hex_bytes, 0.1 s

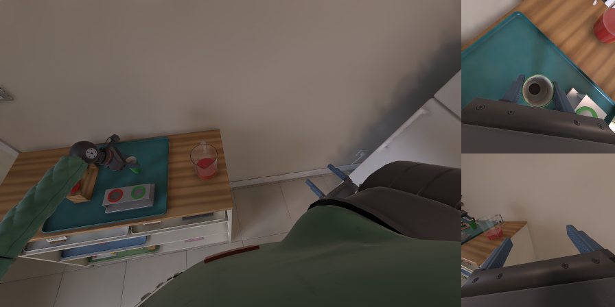R 352 649 360, -54 7 84, 84 -6 54, 110. L -445 735 474, 40 84 36, 66 0 -75, 53. Base. Camera 824, 0 81 58, 100 0 0

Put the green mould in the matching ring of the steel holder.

80080080080080080000083E89873F8337F47C68E7800800800
